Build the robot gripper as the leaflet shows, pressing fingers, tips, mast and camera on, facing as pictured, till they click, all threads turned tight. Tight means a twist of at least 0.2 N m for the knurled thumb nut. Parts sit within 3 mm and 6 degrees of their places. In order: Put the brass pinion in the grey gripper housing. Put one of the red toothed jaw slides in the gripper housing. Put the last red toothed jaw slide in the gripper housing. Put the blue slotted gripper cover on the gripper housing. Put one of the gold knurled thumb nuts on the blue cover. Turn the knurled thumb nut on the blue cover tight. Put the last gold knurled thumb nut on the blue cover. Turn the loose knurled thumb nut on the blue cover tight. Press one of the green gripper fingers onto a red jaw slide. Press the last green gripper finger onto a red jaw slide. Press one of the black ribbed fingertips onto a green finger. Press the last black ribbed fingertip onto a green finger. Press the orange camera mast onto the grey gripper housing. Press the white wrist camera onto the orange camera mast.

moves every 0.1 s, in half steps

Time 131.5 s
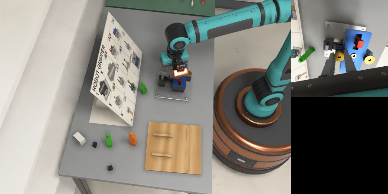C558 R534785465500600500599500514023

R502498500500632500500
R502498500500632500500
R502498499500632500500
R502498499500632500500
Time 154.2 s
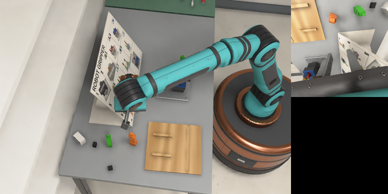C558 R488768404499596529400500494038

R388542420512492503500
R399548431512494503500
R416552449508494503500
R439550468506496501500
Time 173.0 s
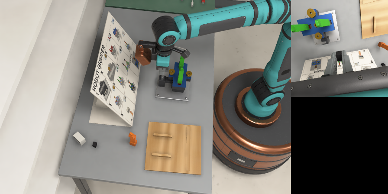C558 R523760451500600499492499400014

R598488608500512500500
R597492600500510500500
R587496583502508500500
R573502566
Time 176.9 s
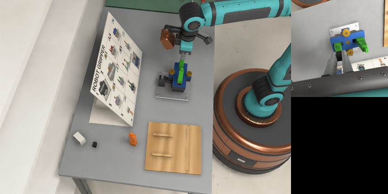C558 R545765472498600501487500401014

R500494500
R502494500
hold
hold
R502494500500500500514
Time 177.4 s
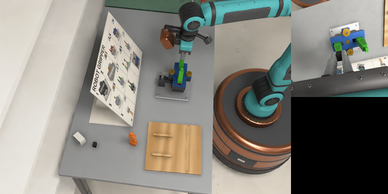C558 R545765472498600501487500401014

hold
hold
hold
R502492500
R502478500
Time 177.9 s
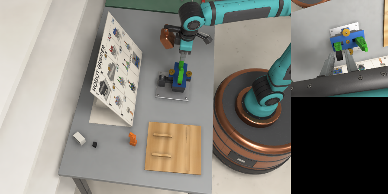C558 R545764472498600501487500401028

R502450500500498500500
R500416498500492500500
R486398486500480500510
R464398464500464500500
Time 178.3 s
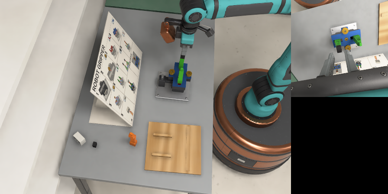C558 R544752471498600501492500400028

R435416439500446500500
R412438420500430500500
R397460408500422500500
R392476400500418500500
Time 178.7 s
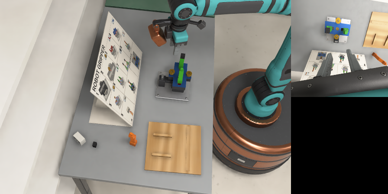C558 R530740459498600500529501404038

R389484397500418500500
R390490398498418499500
R389496399498418499500
R389500398498418499500
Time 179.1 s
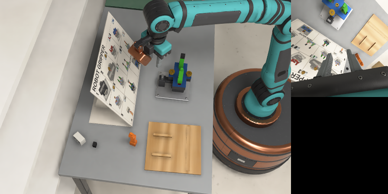C558 R510738441499600499572500431038

R389506396500418500500
R389508398500418500500
R390514399500418500500
R389518398500418500500
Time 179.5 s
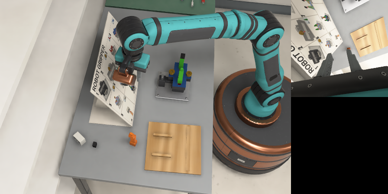C558 R490739423499600499597500474038

R393526400500420500500
R396532405500422500500
R403540413500426500500
R412548420500428500500
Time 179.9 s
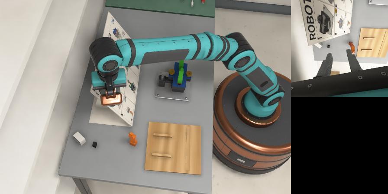C558 R472744406500600500598500522038

R420558427500432500500
R428578433500428500500
R433602440500424500500
R447624452500420500500
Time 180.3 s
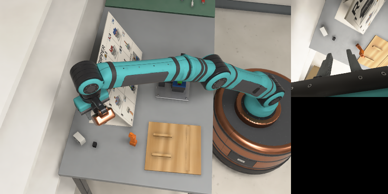C558 R458757393500600500579500562038

R463636466500420500500
R480638483500424500500
R491638492500430500500
R496622498498446501500
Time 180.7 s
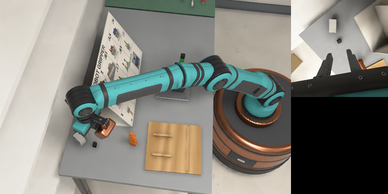C558 R452782388501600500541499591038

R500600500499464503500
R501570502499482503500
R502550501500492500500
R501530502
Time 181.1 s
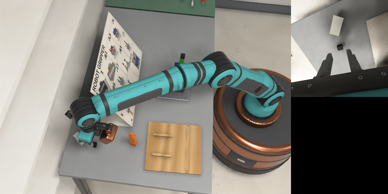C558 R452797388500600500525500597038

hold
hold
hold
hold
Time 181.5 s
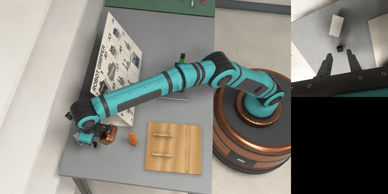C558 R452799388500600500525500597038

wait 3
R502496501
hold
hold
R503508503501496502500
R505520503501494502500
R505534503
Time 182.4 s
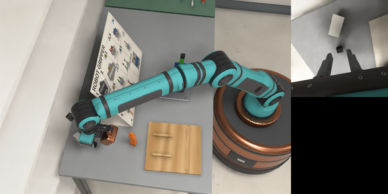C558 R452802388500600500523500597038

R502540501500496500500
R502540501
R502536501
R502524502
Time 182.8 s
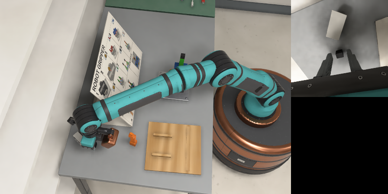C558 R453809388500600500522500598038

R500514502
R500506502
hold
hold
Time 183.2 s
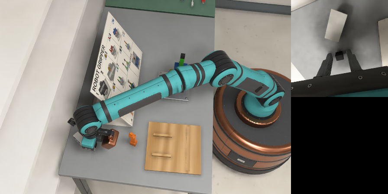C558 R452811388500600500522500598038

R502496502500500500462
hold
hold
hold
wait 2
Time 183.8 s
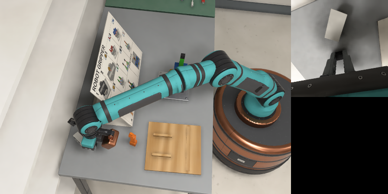C558 R452811388500600500522500598018

R500484502
R502466502500502500500
R504432499500506500500
R508402498500510500500
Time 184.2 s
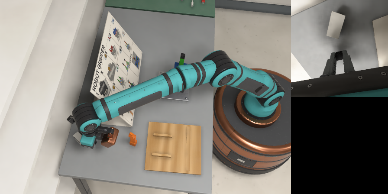C558 R453804388500600500524500597018

R515376494500520500500
R529366493500532500500
R552368493500542500500
R576378499500544500500
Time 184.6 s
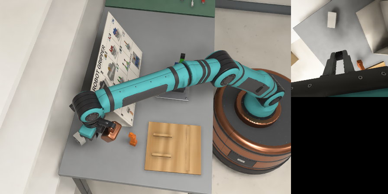C558 R459781387500600501543499590018

R599396512500546500500
R616416524500544500500
R625436541500546500500
R630450552500544500500
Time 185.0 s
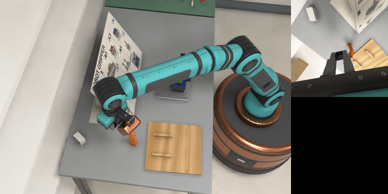C558 R479767391500600501566500575018

R629462563500546500500
R628470568499544499500
R624474575499544499500
R622478581498544499500
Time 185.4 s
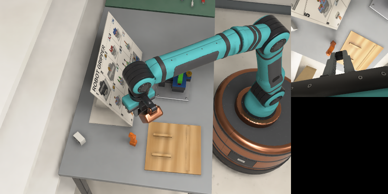C558 R501762403500600500584500554018

R620482587500546500500
R618484591500546500500
R614486595500546500500
R609488599500544500500
